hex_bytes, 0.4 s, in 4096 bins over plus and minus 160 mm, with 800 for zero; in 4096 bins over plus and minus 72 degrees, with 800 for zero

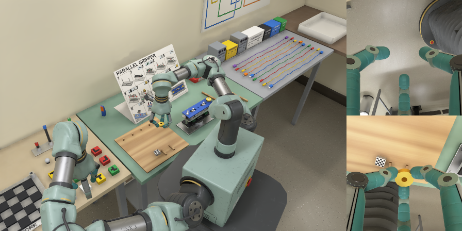R -29 989 1021, 0 100 0, 92 0 39, 21, tips 0 -19 146, 16 9 146, -16 9 146. L -262 832 561, 0 100 0, 55 0 84, 50, tips 0 33 147, 29 -16 147, -29 -17 146. Base. Camera 1130, 2 67 74, 100 -3 0

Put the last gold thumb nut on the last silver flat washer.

89ECD67FD8078024BCF3E8008008008008008008008008008008057FF800800800A4F800800800800800800800800800800800800
